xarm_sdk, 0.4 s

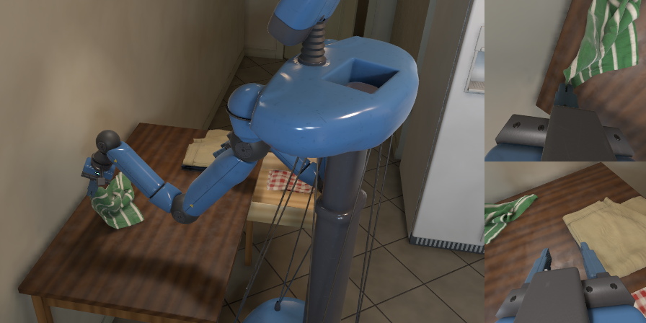R 470 -171 953, 75 13 -65, 18 -98 1, 60. L 620 352 991, 35 14 -93, -73 -57 -36, 2. Base. Camera -593 1253 2041, 47 -70 -54, -82 -57 3
right.set_servo_cartesian([470.4, -170.9, 953.3, 179.2, -49.7, 11.0])
right.set_gripper_position(540)
left.set_servo_cartesian([619.9, 351.5, 990.9, -158.5, -5.6, -54.2])
left.set_gripper_position(22)
base.move(0.0, 0.0, 0.0)

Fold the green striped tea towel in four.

right.set_servo_cartesian([471.1, -171.7, 952.7, 179.3, -49.6, 10.9])
left.set_servo_cartesian([620.7, 350.7, 990.7, -158.6, -5.5, -54.1])
left.set_gripper_position(13)
base.move(0.3, 0.0, -0.1)
